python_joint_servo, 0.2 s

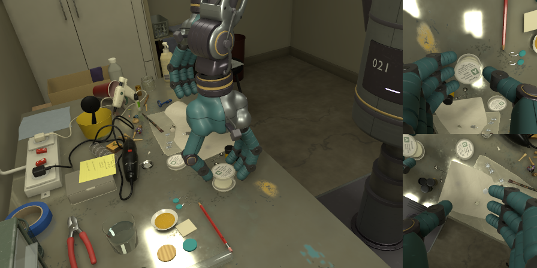R joints 1 40 -23 124 -114 -6 157, 580 -319 175, 21 11 -97, 48 -88 1, 78, tips 0 -55 232, 37 51 235, 0 51 235, -37 51 235. L joints -47 82 -42 94 53 32 159, 637 -66 64, 0 0 -100, 100 -9 0, 61, tips 0 43 231, 37 -39 233, 0 -47 235, -37 -38 233. Torso joints 243. Camera 899 535 610, -28 -79 -55, -91 40 -10
right.servo_j([0.023, 0.693, -0.409, 2.163, -1.990, -0.105, 2.732])
right.gripper.move(0.078)
right.move_thumb(0.000, -0.055, 0.232)
right.move_index(0.037, 0.051, 0.235)
right.move_middle(0.000, 0.051, 0.235)
right.move_ring(-0.037, 0.051, 0.235)
left.servo_j([-0.826, 1.424, -0.734, 1.645, 0.924, 0.563, 2.772])
left.gripper.move(0.061)
left.move_thumb(0.000, 0.043, 0.231)
left.move_index(0.037, -0.039, 0.233)
left.move_middle(0.000, -0.047, 0.235)
left.move_ring(-0.037, -0.038, 0.233)
torso.move(0.243)

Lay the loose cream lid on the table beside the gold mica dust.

right.servo_j([0.021, 0.693, -0.409, 2.164, -1.990, -0.103, 2.733])
right.move_index(0.037, 0.052, 0.235)
left.servo_j([-0.796, 1.381, -0.726, 1.704, 0.927, 0.529, 2.710])
left.gripper.move(0.046)
left.move_thumb(0.000, 0.036, 0.230)
left.move_middle(0.000, -0.037, 0.233)
